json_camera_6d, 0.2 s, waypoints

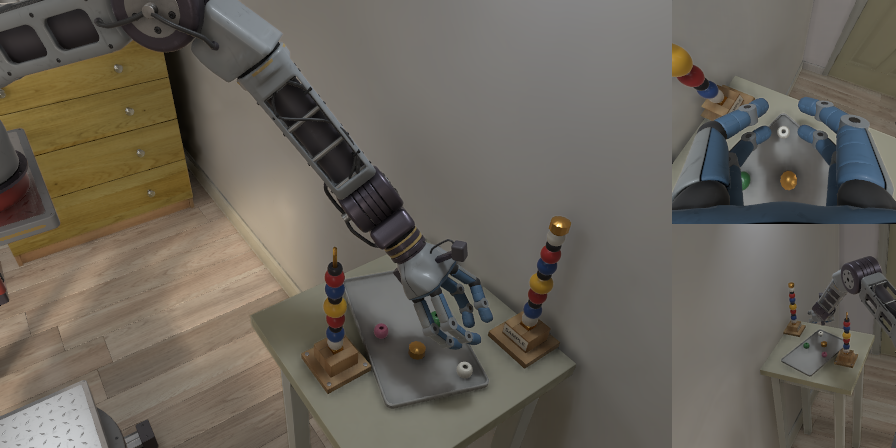R 205 159 835, 62 78 11, -54 52 -66, 32, tips 18 -24 146, 18 24 146, -18 24 146, -18 -24 146. Camera 761, 0 -78 -62
{"arm": {"position": [0.205, 0.159, 0.835], "rotation": [0.575, -0.349, -0.740, -0.538, 0.520, -0.663], "gripper": 0.032, "thumb": [0.018, -0.024, 0.146], "index": [0.018, 0.024, 0.146], "middle": [-0.018, 0.024, 0.146], "ring": [-0.018, -0.024, 0.146]}}

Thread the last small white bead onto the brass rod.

{"arm": {"position": [0.218, 0.188, 0.852], "rotation": [0.575, -0.340, -0.745, -0.548, 0.516, -0.658], "gripper": 0.032, "thumb": [0.018, -0.024, 0.146], "index": [0.018, 0.024, 0.146], "middle": [-0.018, 0.024, 0.146], "ring": [-0.018, -0.024, 0.146]}}
